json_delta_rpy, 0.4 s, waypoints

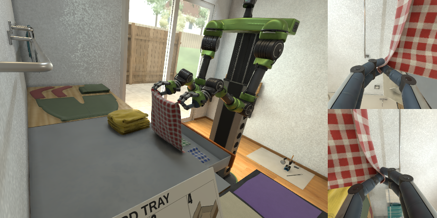R 678 -64 1128, 100 0 -1, 1 0 100, 0, tips 0 -4 145, 12 3 148, -12 2 147. L 680 168 1128, 100 0 -1, -1 0 -100, 0, tips 0 2 145, 12 -3 147, -12 -5 147. Base. Camera 1238 724 1382, -59 -72 -36, -80 59 12

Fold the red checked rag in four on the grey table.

{"right": {"position": {"x": 25.0, "y": 0.2, "z": -15.0}, "rotation": {"roll": -0.3, "pitch": 3.0, "yaw": 0.0}, "thumb": {"thumb_x": 0.0, "thumb_y": 32.3, "thumb_z": -22.8}, "index": {"index_x": 0.0, "index_y": -28.0, "index_z": -17.0}, "middle": {"middle_x": 0.0, "middle_y": -25.4, "middle_z": -15.4}}, "left": {"position": {"x": 25.0, "y": 0.2, "z": -15.0}, "rotation": {"roll": 0.2, "pitch": 2.9, "yaw": 0.0}, "thumb": {"thumb_x": 0.0, "thumb_y": -30.3, "thumb_z": -22.0}, "index": {"index_x": 0.0, "index_y": 26.2, "index_z": -15.9}, "middle": {"middle_x": 0.0, "middle_y": 25.8, "middle_z": -15.6}}, "base": {"forward": -0.3, "left": 0.5, "turn_left": 0.0}}
